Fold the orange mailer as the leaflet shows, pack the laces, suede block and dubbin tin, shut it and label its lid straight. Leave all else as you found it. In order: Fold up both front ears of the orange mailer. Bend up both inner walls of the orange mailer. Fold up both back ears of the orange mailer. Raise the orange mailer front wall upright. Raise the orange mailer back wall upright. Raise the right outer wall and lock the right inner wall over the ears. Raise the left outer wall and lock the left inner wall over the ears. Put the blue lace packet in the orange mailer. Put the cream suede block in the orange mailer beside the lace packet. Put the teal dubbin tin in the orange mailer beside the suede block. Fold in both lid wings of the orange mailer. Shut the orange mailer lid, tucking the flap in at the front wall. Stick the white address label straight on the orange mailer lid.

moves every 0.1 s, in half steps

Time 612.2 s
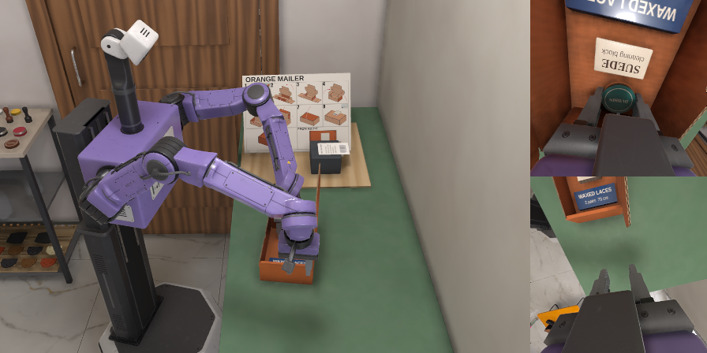C537 R515748484502599516599500486037e439675506 L512796564500600500401500513054e490710639

L500498500
L500492500
L500472500
L500450500
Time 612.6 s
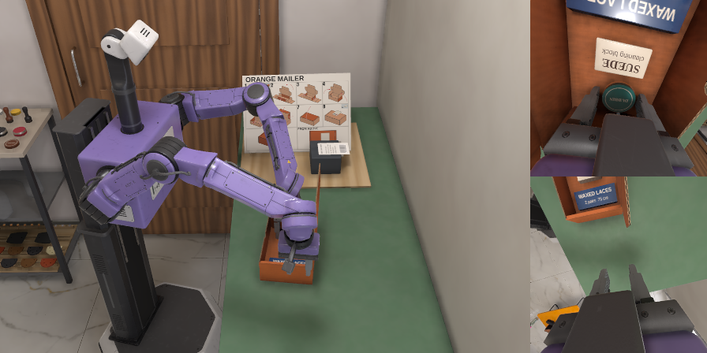C537 R515748484502599516599500486037e439675506 L512795564500600500401500513067e490709639

L500416500
L500392502500500500496e487448519
L503378514494500501500e486448542
L508382529486500503490e487458566
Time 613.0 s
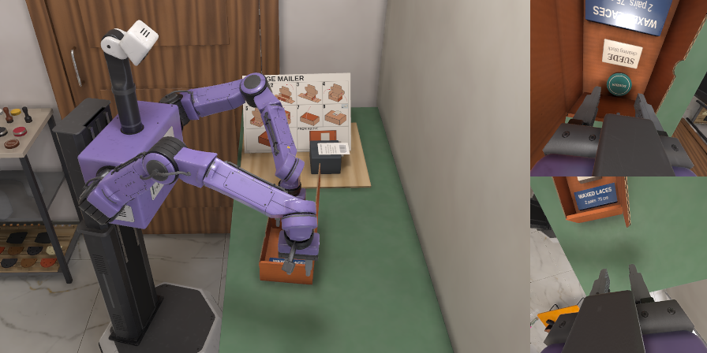C537 R515748484502599517599500486037e439675506 L512779565500600499401500513063e488701642

L517402554474500503500e486478605
R501498504 L525426575462500505492
R507496515 L530442588456500507500
R516492529 L532450591453500507492
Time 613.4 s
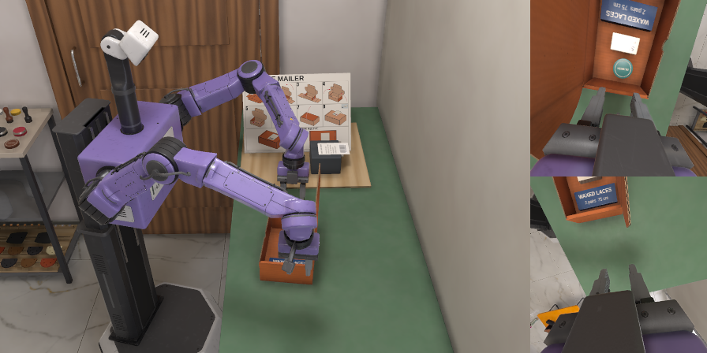C537 R515748484502599517599500486037e439675506 L516765575497598481401500513047e485699662

R528486549 L532452591453500507500
R537482564 L536452589453500507496
R543478575500500502500 L547454572454500507500
R544478577 L562456553454500507500e474544556
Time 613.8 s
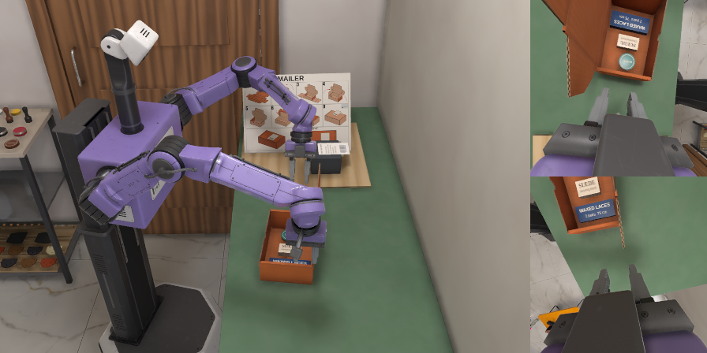C537 R521745493502599516599501486037e441677510 L522757589494589455401500513035e478706683

R537484564 L576460526454500507500e494540522
R525490544500500500500 L585466506456500507500e509536496
R514494522 L573474496466500505500e517526482
R506496509 L551482492478500502500
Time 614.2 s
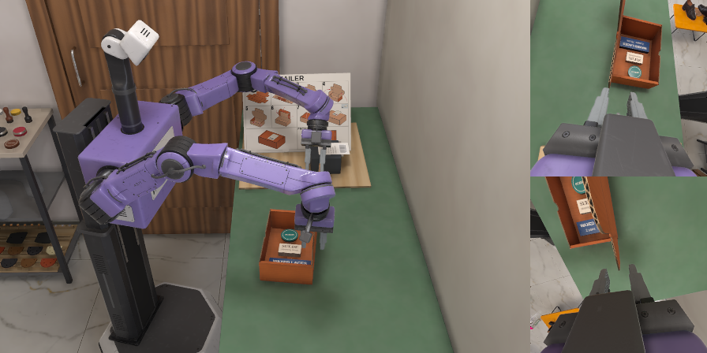C537 R526743502501599516599502486037e444680513 L535751592490576435401499514035e478712684

L527490495488500502500
hold
hold
hold
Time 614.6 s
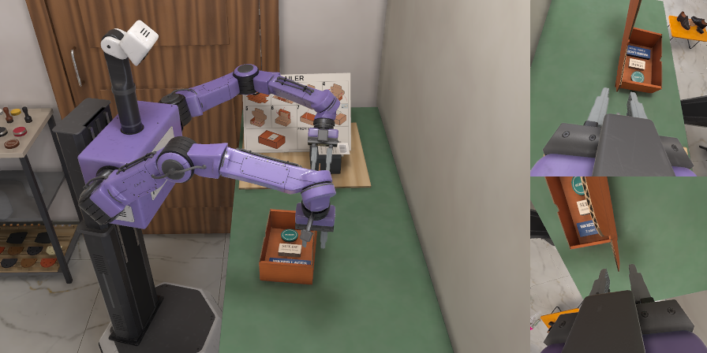C537 R526742502501599516599501486037e444680513 L538750592489572431401499514035e479713683

hold
R496514503500502500500 L498510490
R495530505500504498500 L496522480500498498500
R496552509 L493538465
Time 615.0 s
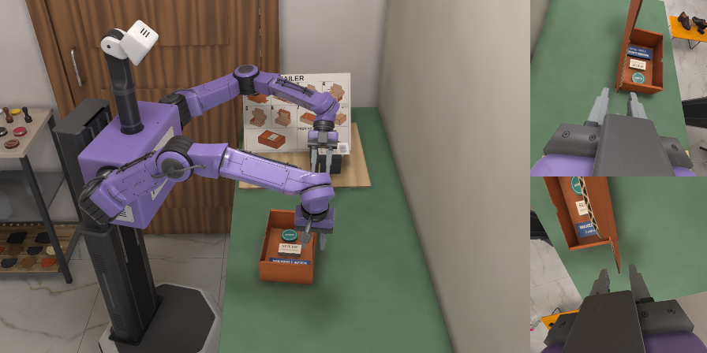C537 R526744503501599516599501485037e444679514 L538751590489572431401499514035e479713682

R498564511e507506517 L493546456500500498500
R500564510 L493546456
R502554510500500500463 L495540464500500500465
R499532506500502500500 L496524478500498500500
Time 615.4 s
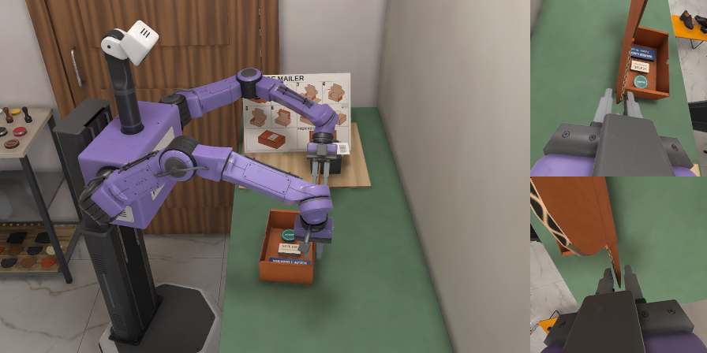C537 R526755505502599516599501484008e445681516 L537759583490572431401499514010e481715679

R497516505500504500500 L496510489500494500500
R493508504500512500500 L493504495500488500500
R493508504500518502500 L493504495500482500500
R489508506500530502500 L489504494500470500500
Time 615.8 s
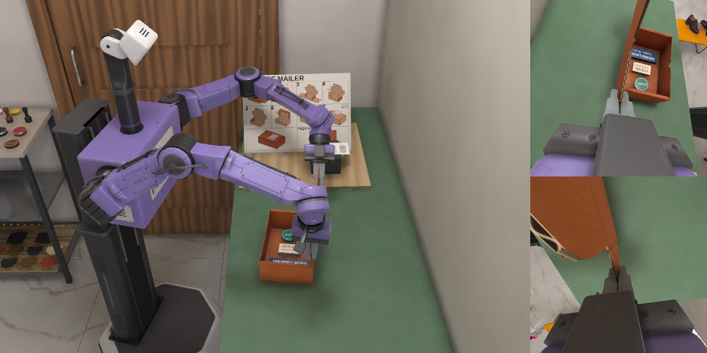C537 R525755505503599516598500479006e445680516 L536759583494572431400500508006e481715680

R485508507500540502500 L483504495500462500500
R482508510500546500500 L480504494500454500500
R480508512498550502500 L478504492500452502500e476482531
R482508514498550502500 L480504490500450502500
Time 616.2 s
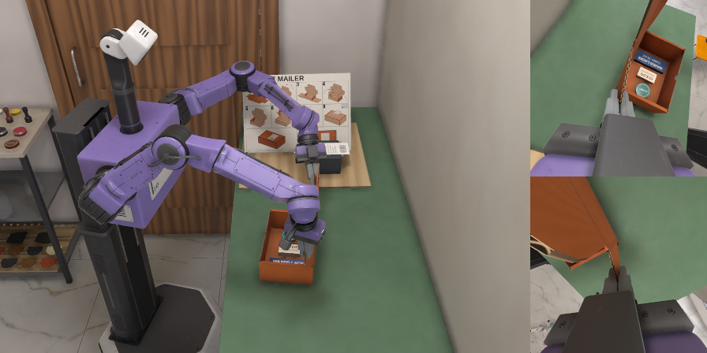C537 R522755506507599515590500457006e442675520 L533759583511572431401500484006e476712686

R483508516498550502500 L480504490500450502500
R483508516498550502500 L481504487500450500500
R483508518498550502500e482480524 L481504485500452500500
R485508517498550502500e480482512 L483504485502452500500
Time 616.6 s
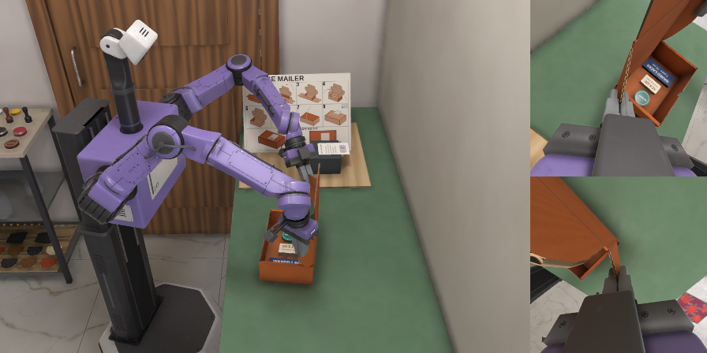C537 R519755508511599511572500430006e439671525 L530759582532572438411500454006e474707689

R487508519500550502500e481482508 L485504485502450502500
R488508521500548502500e481484508 L486504482500450502500
R490508520500548502500e484486513 L488504482500450500500
R490508522500548502500e486486511 L488504482500450500500
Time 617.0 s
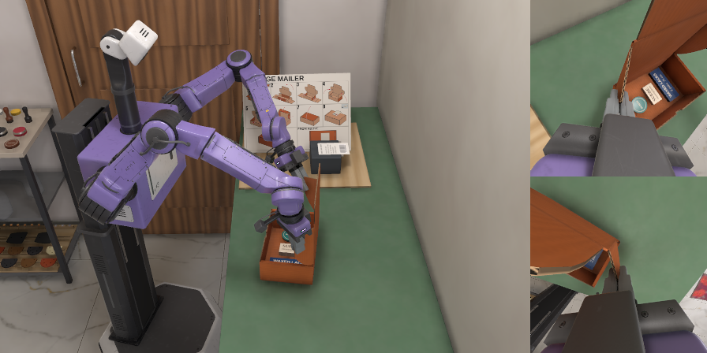C537 R516755511515599508550500413006e435668526 L527759579548572450427500431006e474701685

R492508522500550502500e487488509 L488504482500450500500
R491508524500550500500e485488509 L490504482500450498500
R491508524500548498500e484488511 L490504482499450496500
R491510524501548496500e482486512 L490506480498450492500
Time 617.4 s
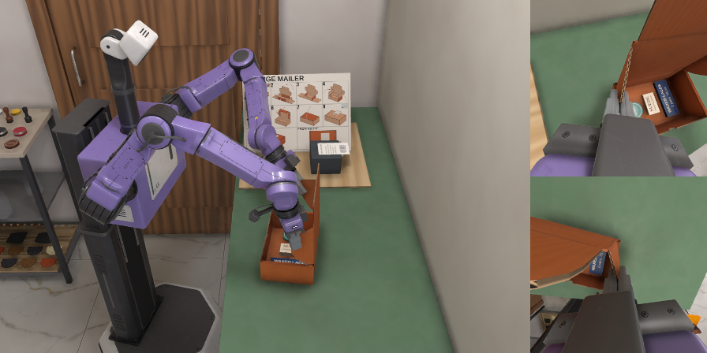C537 R515756514518598504524499403006e432665528 L525759577561571465450500414006e478696677

R491510524501548494500e482484510 L488506480498450490500
R489512525502548489500e480484512 L486506480496452489500
R489514525502546487500 L486508482495452487500
R487516525503542483500 L486510482495456483500
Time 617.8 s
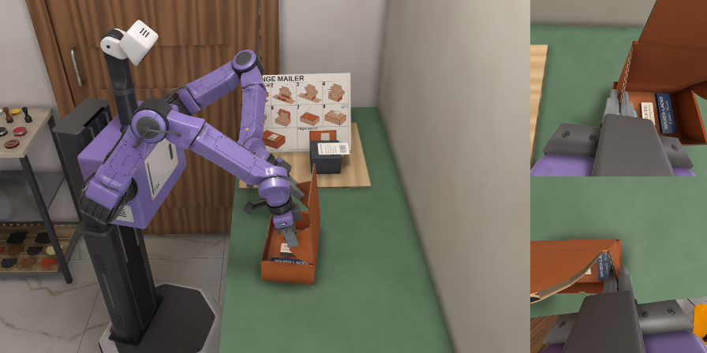C537 R513757518525597498497499400006e428662530 L522761574572567482475501403006e482692663

R484518522502536477500 L485512485493460477500e514488407
R479524516500524469500 L482516491491474467500e512498418
R476530511498514462500 L479520496492486459500e512508428
R473534505495506456500 L478524500493496453500e511516431
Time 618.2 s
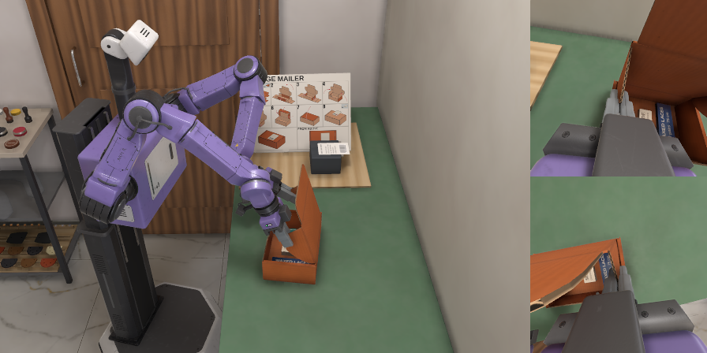C537 R510760521543590494483501401006e423659536 L519764573585551491490500401006e484690649

R472536503495502456500 L476526501492498451500e515532432
R474536503495500456500 L479528498493500453500e531586463
R478536504496500458500 L481528498493502454500e542656508
R481534506494500460500 L485528499494500460500e538684535
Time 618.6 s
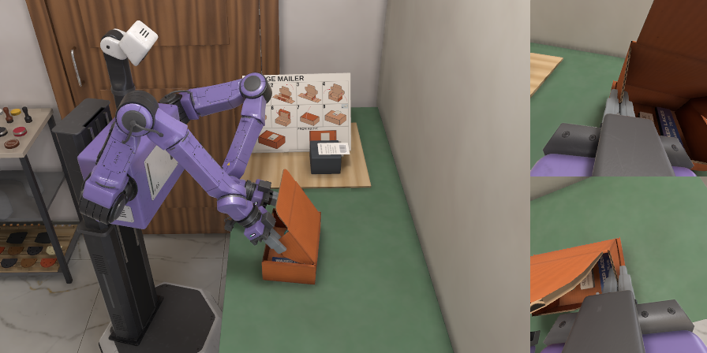C537 R506766521564576491483502401006e420657531 L516768572596527489489498401006e488702642

R485530505495500466514e518508476 L491524504495500464500e520672539
R489522504497500476500e522512479 L493516505497500472500e505618527
R493510504499500486500e515506485
hold
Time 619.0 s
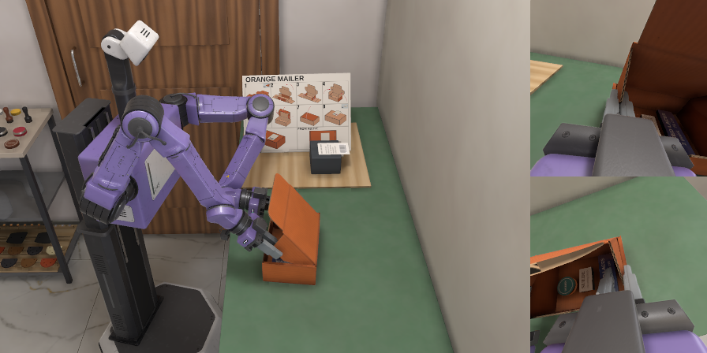C537 R504769521574567489483502401020e423659527 L515770573599512488489498401006e491725647

R498500500
R480496502502500510500 L500502502
R454492505503500526505
R439480500503492534500
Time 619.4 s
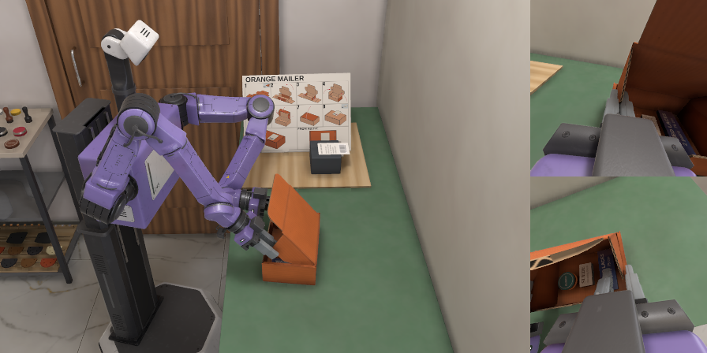C537 R500768522569572490484502401025e421657527 L515771573599512488488498401006e491725648

R439470492503482534500
R453460481503470524500 L500502500
R472456473501460514503
R484452469501454506500
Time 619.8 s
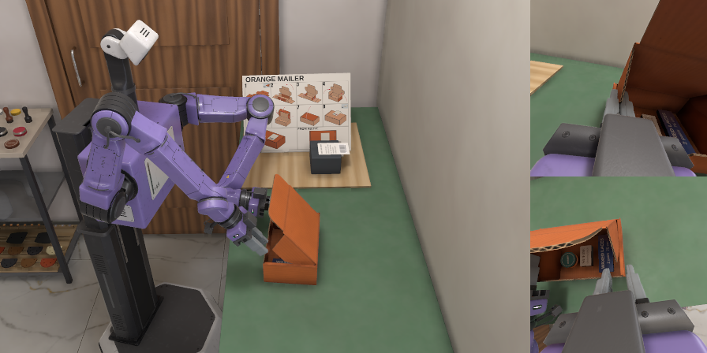C537 R493762519559580502500502400028e409652519 L515771573599512488489498401006e491725648

R491452467500452502500
R493456475502456502500e437522370
R496462478500462502500e445538366
R500466478498468502500e450552369
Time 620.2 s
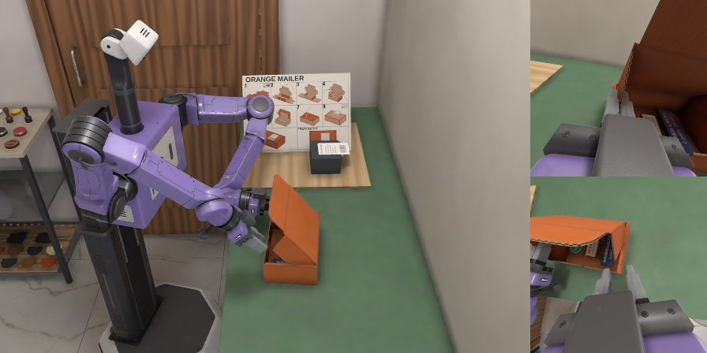C537 R492755515556581517525503403028e399655498 L515771573599512488488498401006e491725648

R506466476496468503506e459564376
R510462480496464503500
R517460482497458505507
R522456487497454505500
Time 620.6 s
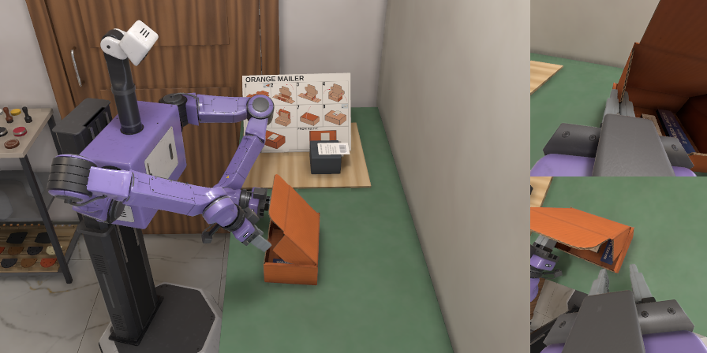C537 R493748512550582527545502411039e393666479 L514771573599512488489498401006e491725648

R527456493497452507506
R530456496497452507500
R532458498498454509506
R532458498496454509500
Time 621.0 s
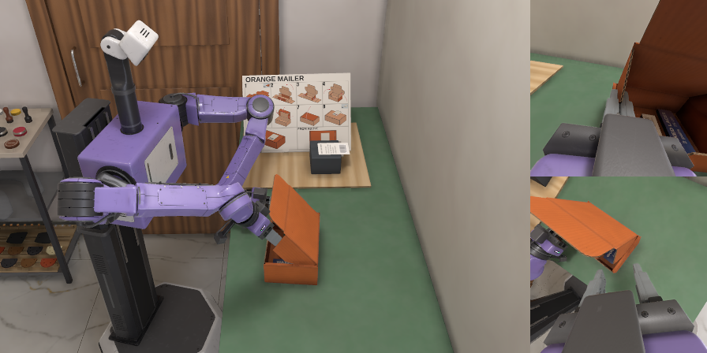C537 R498741511538585538567503426051e397674471 L514771573599512488489498401006e491725648

R533458500496454509505
R531458504497452507500
R532464516498452509506
R535470532498454509500
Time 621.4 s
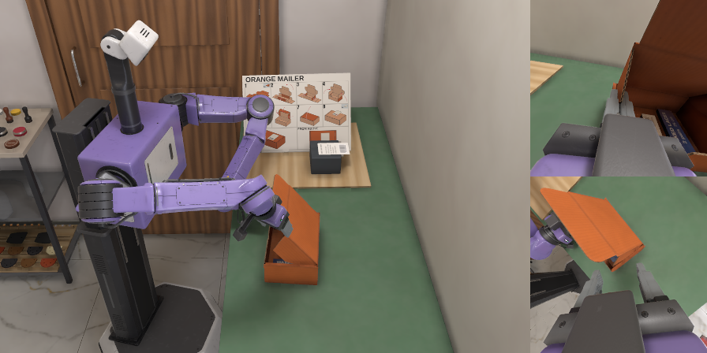C537 R503735512522587544584505447062e408677472 L514771573599512489489498401006e491725648

R536482558496454509506
R538496588496456509500
R539508613496458511505
R539514625496458511500
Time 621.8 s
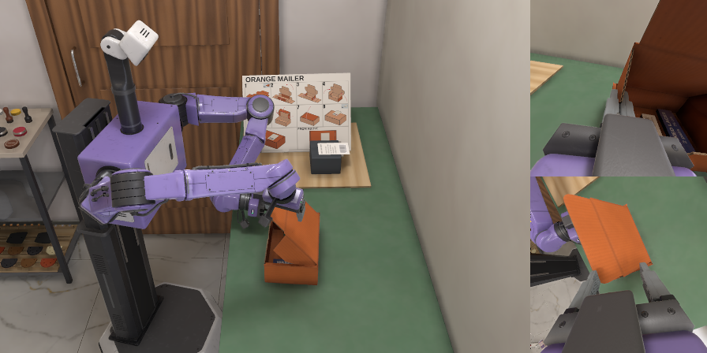C537 R509733523508589545594509466073e423677481 L514771573599512489489498401006e491725647

R534514618498462511500
R528512598500470508500
R520510567499480504500
R509506537
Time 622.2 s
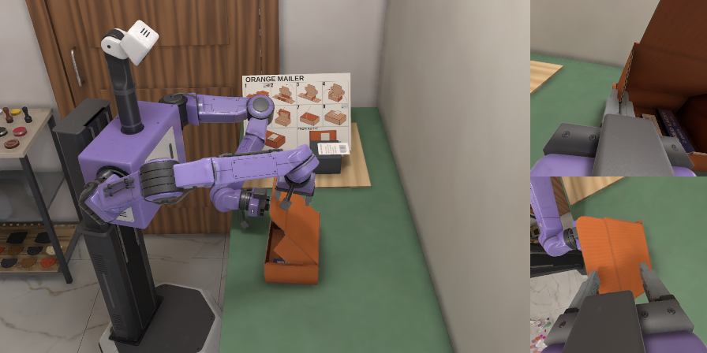C537 R514735540494590544598514484073e436680493 L515771573599512488489498401006e491725647

R505502515500496500503
R501500504
hold
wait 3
R495508495500496500500
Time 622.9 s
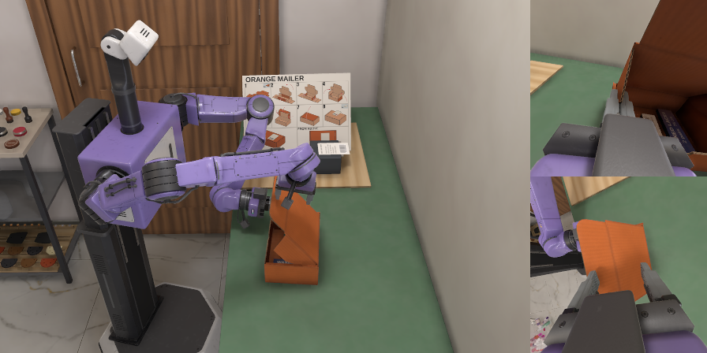C537 R514736542493590544598514486076e438681495 L515771573599512489489498401006e491725648

R490518492500492500500
R482524493500492500500
R475528499
R472532502
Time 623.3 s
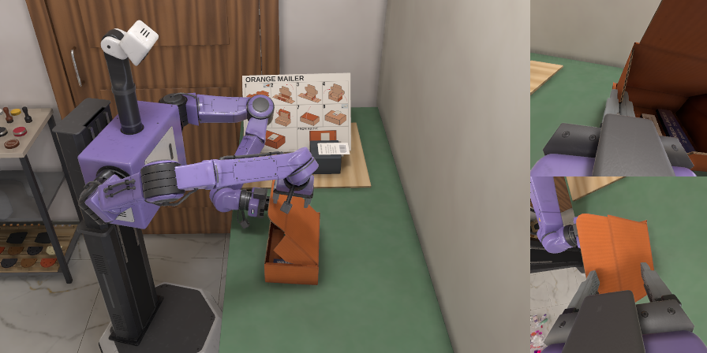C537 R512739542492589544599514490076e437681493 L515771573599512488489498401006e491725647

R470540502e487504476
R476546501e491510477
R482550502
R490550502500500498500
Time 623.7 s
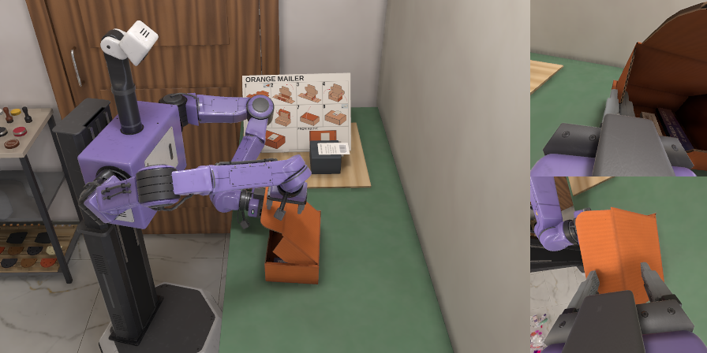C537 R508744542491589544598514490077e435682489 L515771573599512489489498401006e491726648

R496548501499500494496
R504546499498500490500
R510542498497500484495
R514538499498500478500
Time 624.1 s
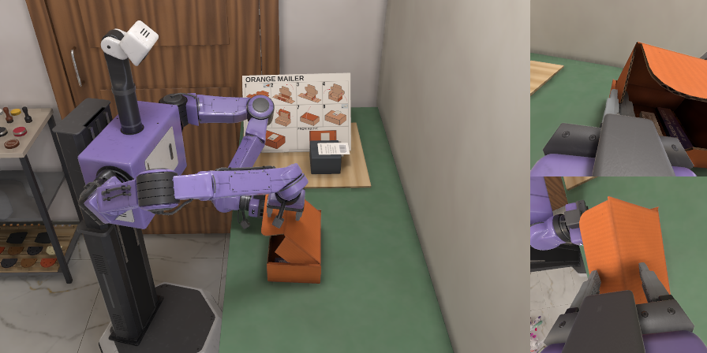C537 R507751542494590543599512490071e435683488 L515771573599512489489498401006e491726647

R514532499498500472495
R514526499498500470500
R514520499498500468491
R514514499496500470500
